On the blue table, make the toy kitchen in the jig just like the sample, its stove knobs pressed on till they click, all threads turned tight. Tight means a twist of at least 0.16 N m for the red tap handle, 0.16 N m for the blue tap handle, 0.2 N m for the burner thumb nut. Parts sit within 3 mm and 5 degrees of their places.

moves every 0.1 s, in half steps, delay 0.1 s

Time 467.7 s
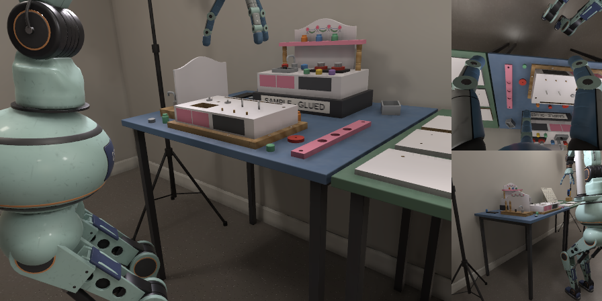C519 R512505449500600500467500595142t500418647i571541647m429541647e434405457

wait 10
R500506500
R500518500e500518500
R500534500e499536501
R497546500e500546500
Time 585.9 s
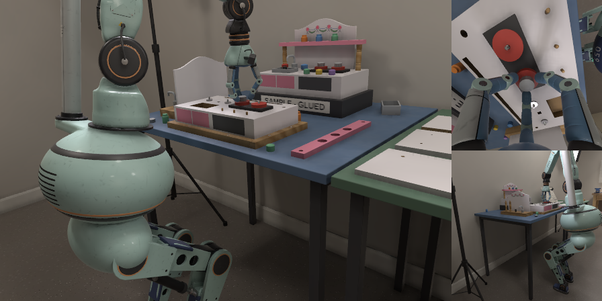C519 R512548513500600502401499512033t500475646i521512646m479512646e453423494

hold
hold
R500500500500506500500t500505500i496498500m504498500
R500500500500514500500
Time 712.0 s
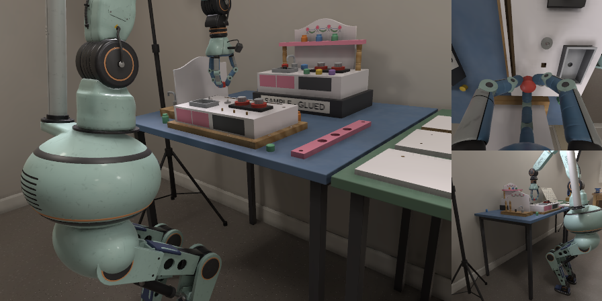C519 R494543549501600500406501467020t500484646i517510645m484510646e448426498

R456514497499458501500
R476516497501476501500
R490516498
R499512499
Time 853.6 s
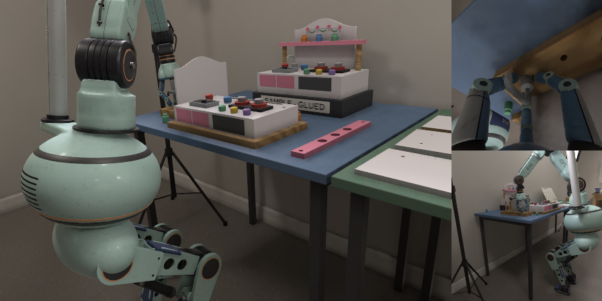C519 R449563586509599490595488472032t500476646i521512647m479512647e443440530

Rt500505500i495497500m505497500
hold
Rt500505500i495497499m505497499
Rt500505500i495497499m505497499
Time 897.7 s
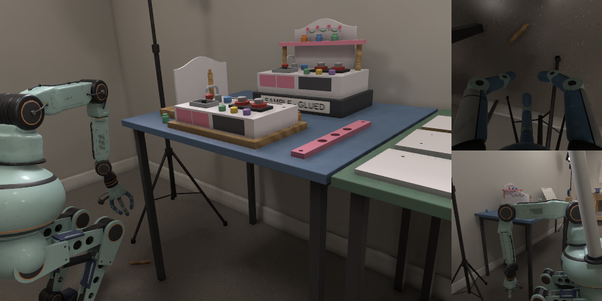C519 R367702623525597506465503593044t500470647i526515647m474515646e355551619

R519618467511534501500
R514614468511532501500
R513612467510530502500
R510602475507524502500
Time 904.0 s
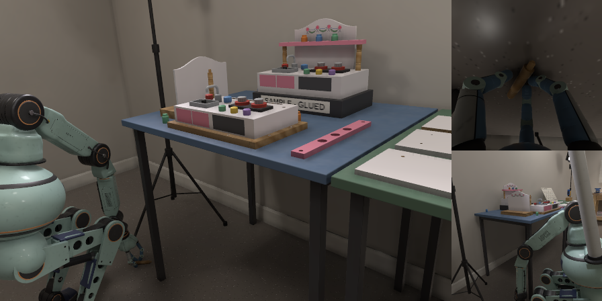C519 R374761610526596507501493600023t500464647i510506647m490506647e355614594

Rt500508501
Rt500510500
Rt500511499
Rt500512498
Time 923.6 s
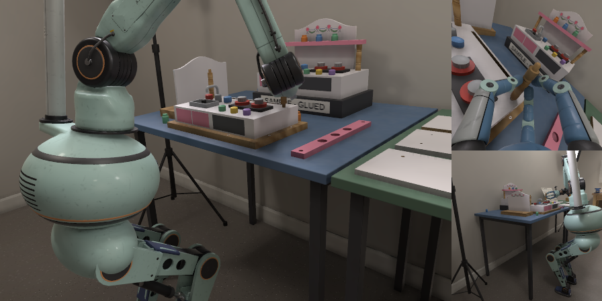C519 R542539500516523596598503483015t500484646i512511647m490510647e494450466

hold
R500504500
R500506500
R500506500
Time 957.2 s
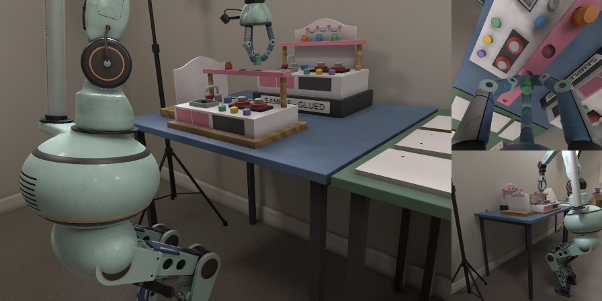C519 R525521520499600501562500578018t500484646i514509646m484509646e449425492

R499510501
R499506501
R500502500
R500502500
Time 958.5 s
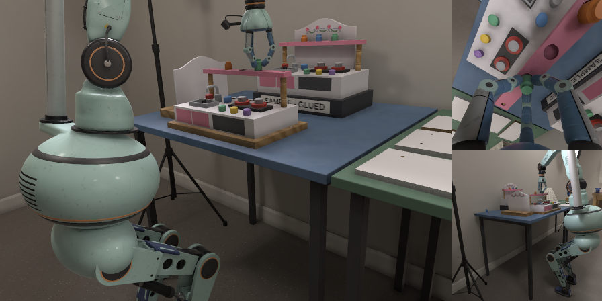C519 R525525520500600499562501578018t500484646i514509646m484509646e451426493

R500504500
R500504500
R500506500
R500508500
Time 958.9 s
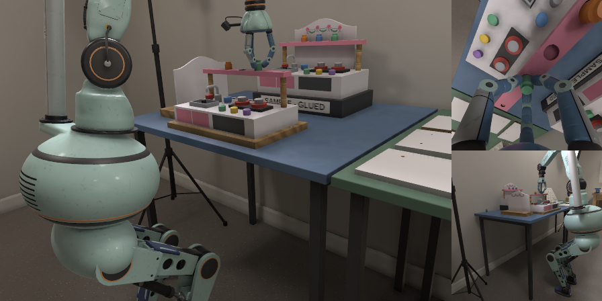C519 R525526520500600499562501578018t500484646i514509646m484509646e451426493

R500510500
R500508500
hold
R500500500
hold
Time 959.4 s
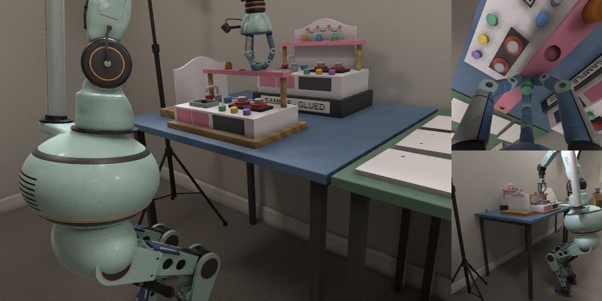C519 R525527520500600499562501578018t500484646i514509646m484509646e452426493

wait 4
Rt500507497i491495496m509494496
Rt500501499i498499499m502499499
Rt500498500i501501500m499501500
Rt500496500i503502500m497502500
Rt500492500i508504500m493504500
Rt500490500i509505500m491505500
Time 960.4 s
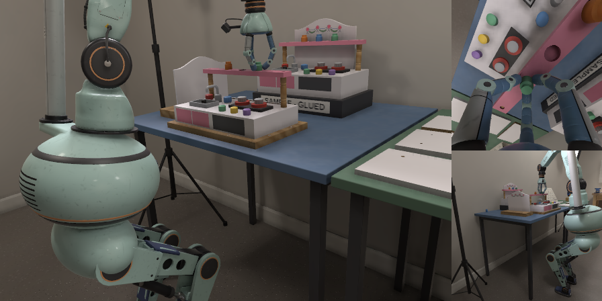C519 R525527520500600499562501578024t500480646i516510646m481511646e451426493

Rt500493500m495503500
Ri503502500
R500494500
R500478500
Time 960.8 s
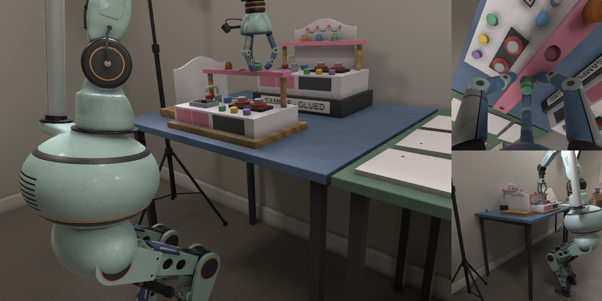C519 R525527520500600499562501578040t500472646i524514646m475514646e452426493

R500462500
R499450499
R500450500
R500462500
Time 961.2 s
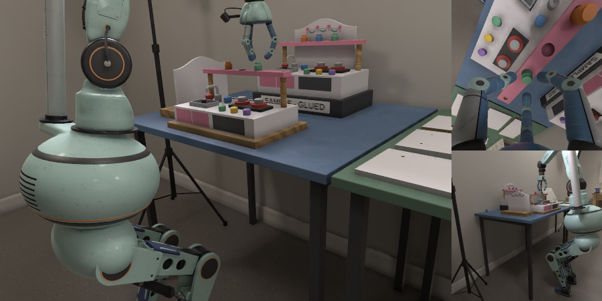C519 R525518520500600499562500578040t500472646i524514646m475514646e449425492

R500474500
hold
R500498500
hold
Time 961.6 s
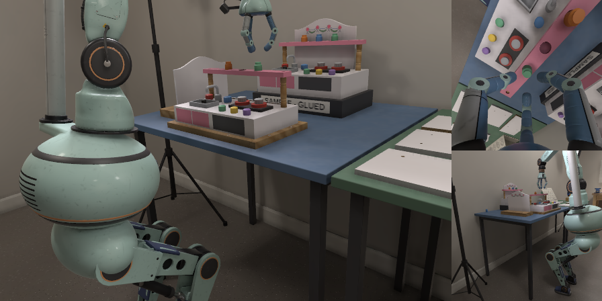C519 R525514520500600499562501578040t500472646i524514646m475514646e447425491

hold
B503500500
B514502498
B529504496
B542505495
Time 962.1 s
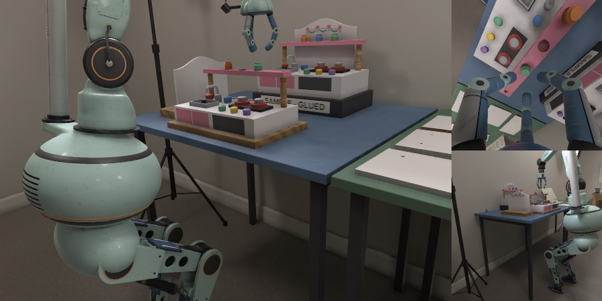C519 R527513522500600500562500578040t500472646i524514646m475514646e449425493

B549506494
B545505495
B533504496
B517502498
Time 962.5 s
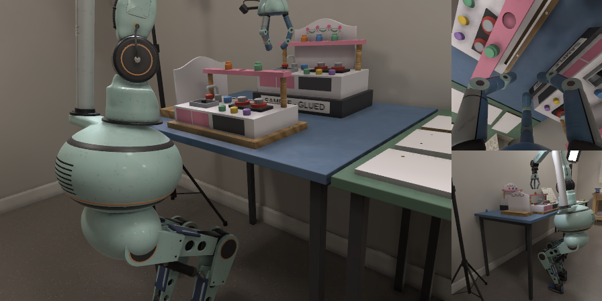C519 R541514537500600499564501577040t500472646i524514646m475514646e461425508

hold
hold
hold
hold
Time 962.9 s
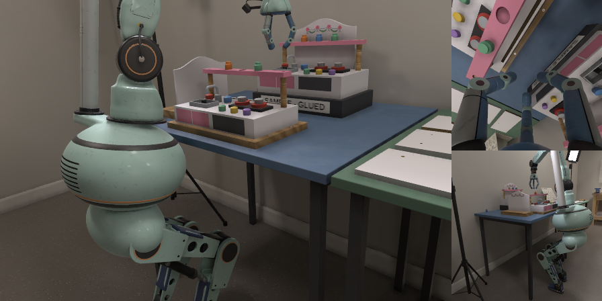C519 R542514538500600499564501577040t500472646i524514646m475514646e464425511

hold
hold
R498502521501484499500
R496506549503466497500
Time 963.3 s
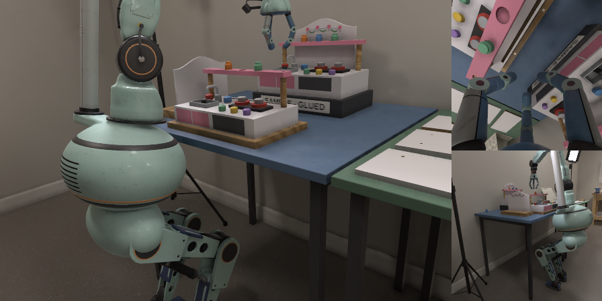C519 R542514538500600499563500578040t500472646i524514646m475514646e463425511

R496510579506448495500
R494514603506432492500
R492516616506422489500
R492514621508418488500
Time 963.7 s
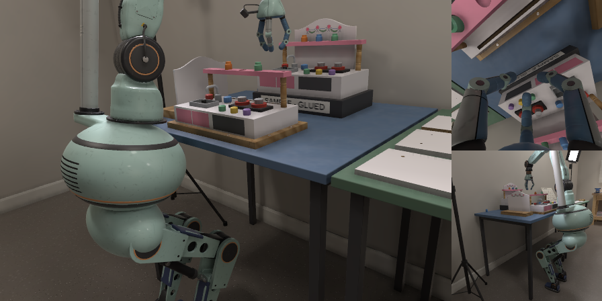C519 R541516558504600503523496597040t500472646i524514646m475514646e466426514

R493512620508420488500
R494510621506420486500
R493504626504418483500
R493500626502420482500
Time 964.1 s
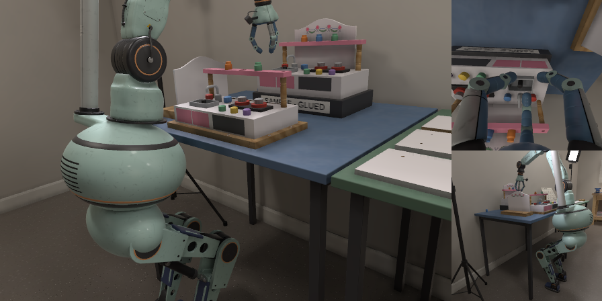C519 R540519584510599511463493593040t500472646i524514646m475514646e471429521

R493496626502422482500
R494492624501424480500
R494492624500426479500
R494498624500424476500
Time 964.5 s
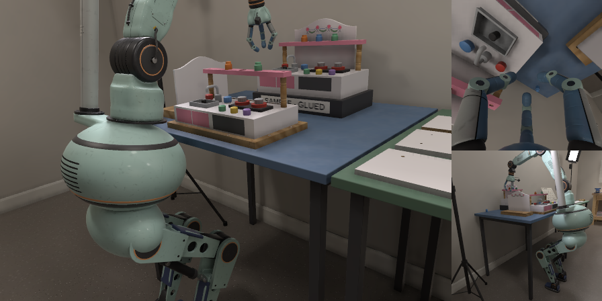C519 R539517612515597518417502556040t500472646i524514646m475514646e475435533

R497514622500426476500
R499532617498428474500
R502556606496432474500
R502574601496434474500
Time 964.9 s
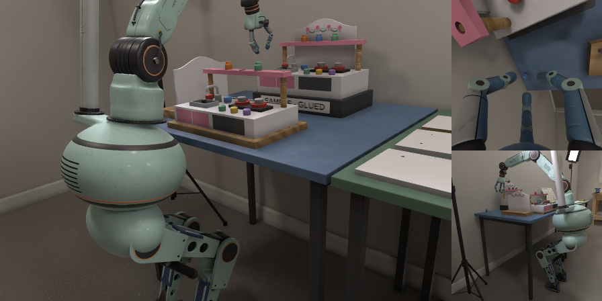C519 R538522638520595525402520504040t500472646i524514646m475514646e479446548

R504586594496438474500
R505590585497444476500
R505592582497444476500
R505588580494446476500
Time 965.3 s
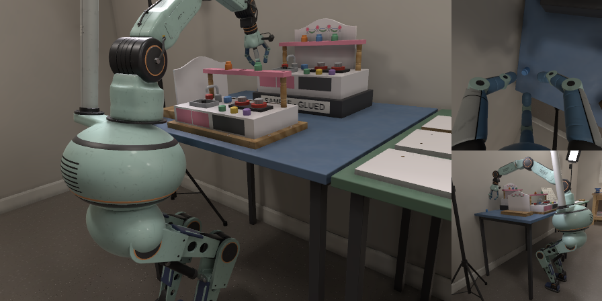C519 R538541658524592530415535460040t500472646i524514646m475514646e482463562

R504582575494452476500
R506570563497462479500
R505554544498470486500
R503540527499482490500
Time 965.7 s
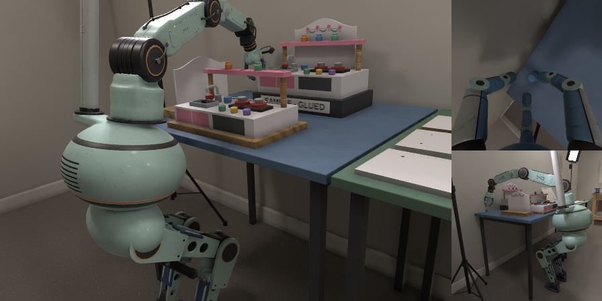C519 R539557673527590534440544433040t500472646i524514646m475514646e484483574

R502524514500492494500
R503512506
hold
R501504499
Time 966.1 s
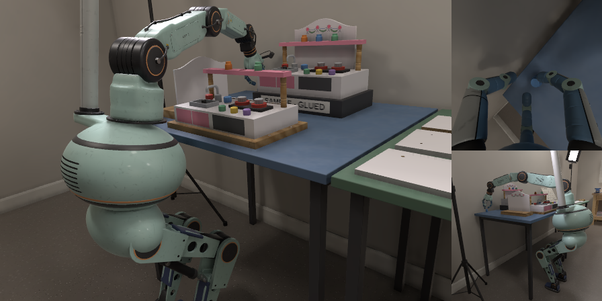C519 R539562675528589535445545429040t500472646i524514646m475514646e484491576

R500502500
hold
hold
hold
R501510499t500501500i499499500m501499500
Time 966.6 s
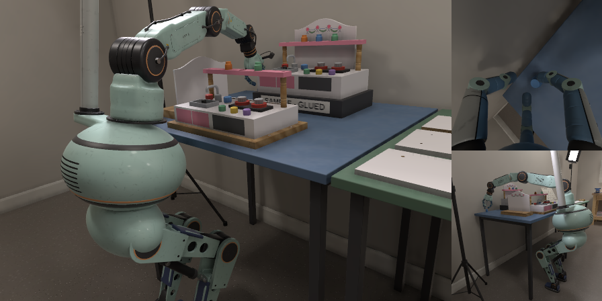C519 R539562676528589536445545430040t500472646i524514646m475514646e484491576

R501520499t500504499i494496498m506497498
R503526500t500501500i499499500m501499500
R501524501t500504499i494496498m506497499
R500524500t500500501i500499500m500500501
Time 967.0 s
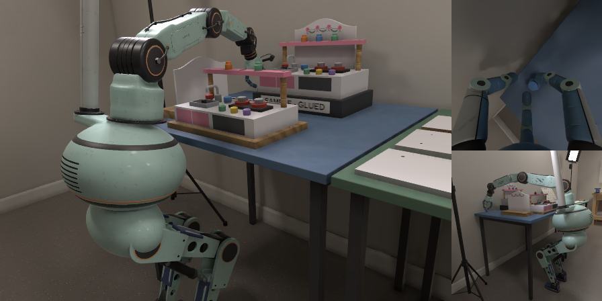C519 R540565675528589536445545430034t500474646i521512645m478513645e484493576

R500520500t500504499i494497498m505497498
Rt500499501i503502501m498501501
R500502500
Ri505503502m497502502
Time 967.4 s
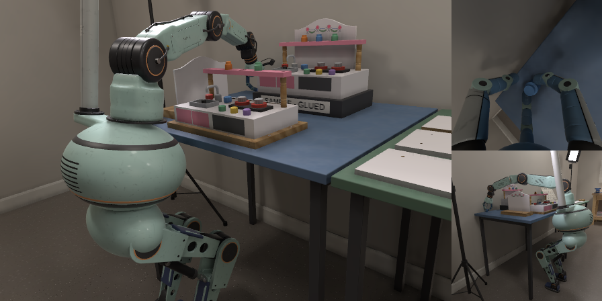C519 R540569675528589536445545430029t500476646i519510645m480511645e484495577

R500500500i502501501
Rt500499500i497498501m503498501
Ri497498501m503498501
Ri497498501
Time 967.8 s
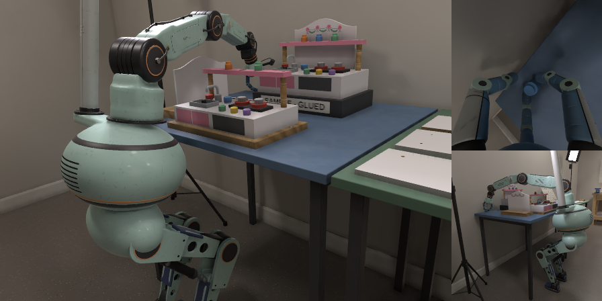C519 R540569675528589536445545430033t500474647i521512647m479512647e484495577

Ri497498500m504498500
Ri496498500m504498500
Ri496498499m505498499
Ri496499500m505498499
Ri495499499m506498498
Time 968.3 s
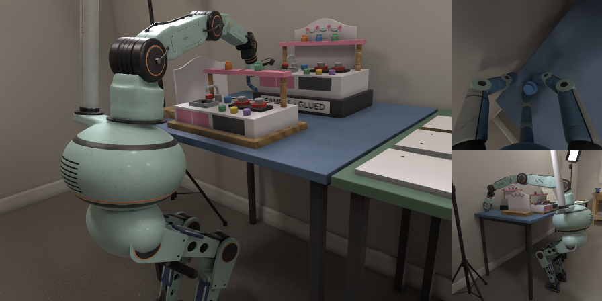C519 R540569675528589536445545430029t500474646i519510648m482510648e484495577

Ri494500499m507498498
Ri493500498
Ri492500498m508499497
Ri491500497m509499497
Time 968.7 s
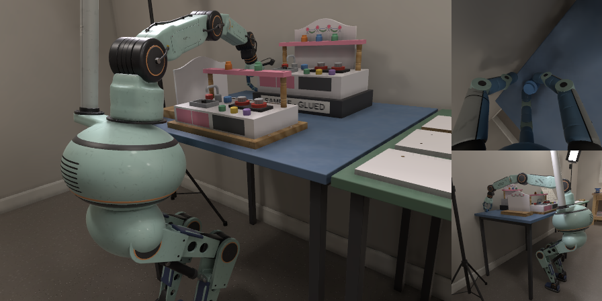C519 R540569675528589536445545430028t500474646i519510648m483509648e484495577

hold
hold
hold
R500496500
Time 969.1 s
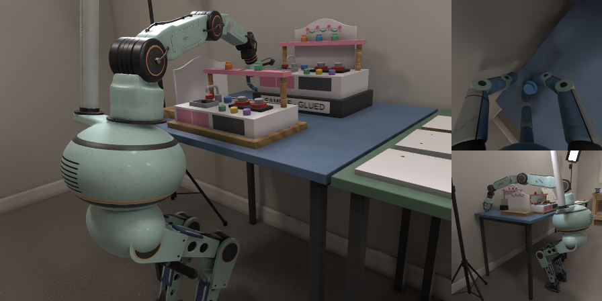C519 R540569675528589536445545430028t500474646i518510648m483509648e484495577

R499478496
R496456487500504500500
R488444454498514504500
R480446418497526508500
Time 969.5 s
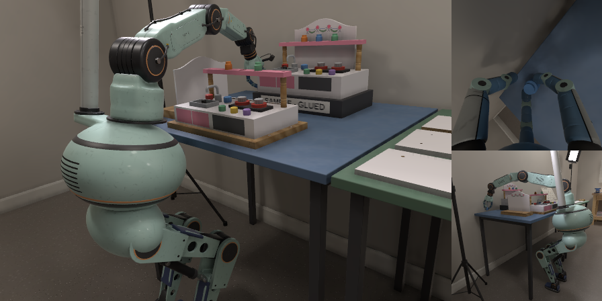C519 R539563673529589535443545431028t500474646i518511648m483509648e484489576

R475448395495534507500
R473452384494538508500
R472454383494538508500
R473456384494538505500
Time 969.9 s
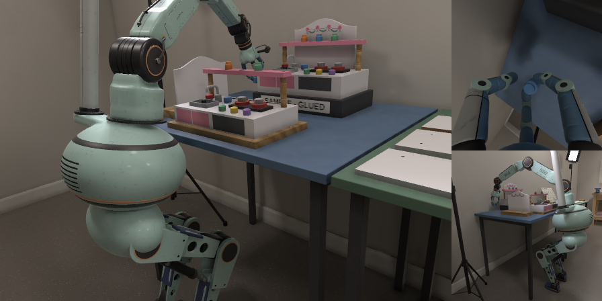C519 R534552650531591526426540447028t500474646i518511648m483509648e480462563

R473456381493540504500
R473456384493540504500
R476456384494536503500
R477454383496534501500
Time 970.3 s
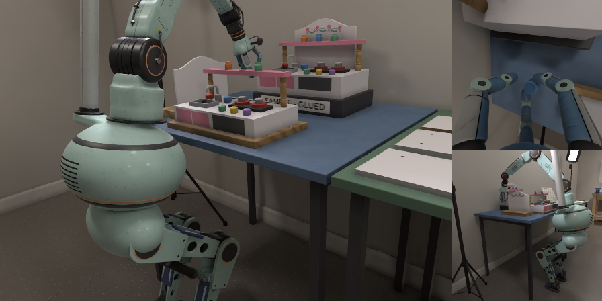C519 R528542624535593514412537469028t500474646i518511648m483509648e474444548

R480452383496530501500
R484452385496526501500
R487454382497524500500
R489456381496524498500
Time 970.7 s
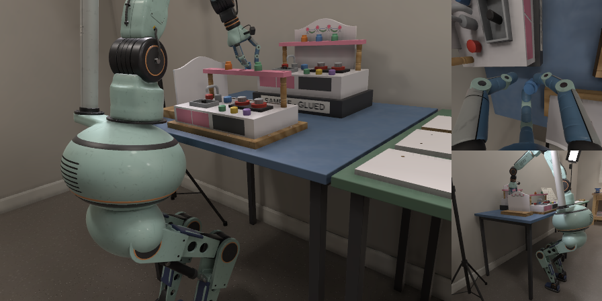C519 R523532599537593505408537488028t500474646i518511648m483509648e467431530

R487462376496526498500
R486470375496528498500
R486476375497530497500
R487482376497532497500
